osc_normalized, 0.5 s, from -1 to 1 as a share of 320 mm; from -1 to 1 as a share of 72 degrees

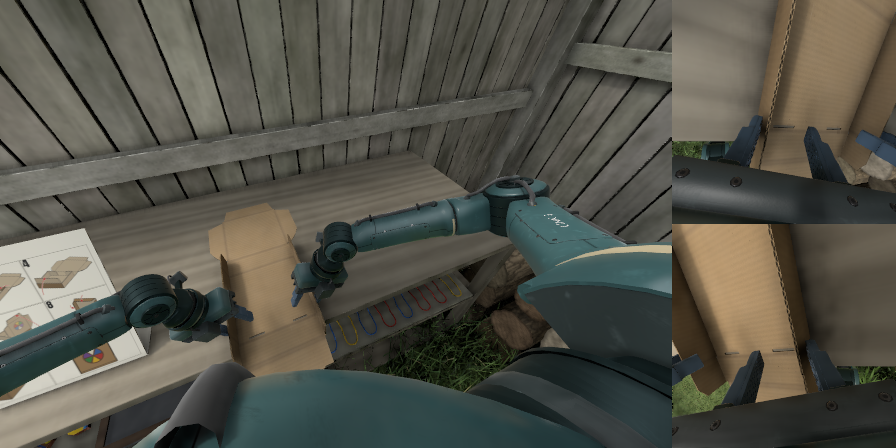R 407 -85 875, 10 36 -93, 0 -93 -36, 50. L 409 77 880, 11 -37 -92, 0 -93 37, 50. Base. Camera 105 -33 1407, 67 -29 -69, -39 -92 0

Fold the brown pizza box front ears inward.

[-0.096, -0.091, -0.038, -0.097, 0.182, 0.056, 0.08, -0.098, 0.090, -0.040, 0.097, 0.178, -0.056, 0.09, 0.000, 0.000, 0.000]
